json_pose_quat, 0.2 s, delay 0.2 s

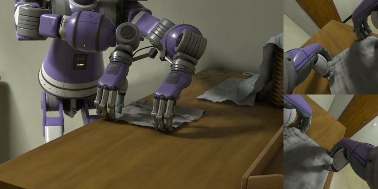R 617 -7 943, 0 1 -100, 76 -65 -1, 32, tips 15 23 124, 21 71 125, 4 70 125, -13 70 122. L 731 99 943, 1 2 -100, -66 75 0, 33, tips 15 -23 124, 21 -72 125, 4 -71 125, -12 -70 121. Camera 1827 -322 1327, -92 30 -25, 30 95 4
{"right": {"position": [0.617, -0.007, 0.943], "rotation": [0.005, -0.909, -0.416, 0.000], "gripper": 0.032, "thumb": [0.015, 0.023, 0.124], "index": [0.021, 0.071, 0.125], "middle": [0.004, 0.070, 0.125], "ring": [-0.013, 0.070, 0.122]}, "left": {"position": [0.731, 0.099, 0.943], "rotation": [0.010, -0.354, 0.935, 0.006], "gripper": 0.033, "thumb": [0.015, -0.023, 0.124], "index": [0.021, -0.072, 0.125], "middle": [0.004, -0.071, 0.125], "ring": [-0.012, -0.070, 0.121]}}

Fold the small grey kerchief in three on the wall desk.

{"right": {"position": [0.613, -0.003, 0.940], "rotation": [0.005, -0.909, -0.416, 0.002], "gripper": 0.020, "thumb": [0.015, 0.029, 0.124], "index": [0.021, 0.064, 0.125], "middle": [0.004, 0.062, 0.125], "ring": [-0.013, 0.062, 0.122]}, "left": {"position": [0.726, 0.105, 0.941], "rotation": [0.009, -0.354, 0.935, 0.007], "gripper": 0.023, "thumb": [0.015, -0.028, 0.124], "index": [0.021, -0.066, 0.125], "middle": [0.004, -0.064, 0.125], "ring": [-0.012, -0.062, 0.121]}}
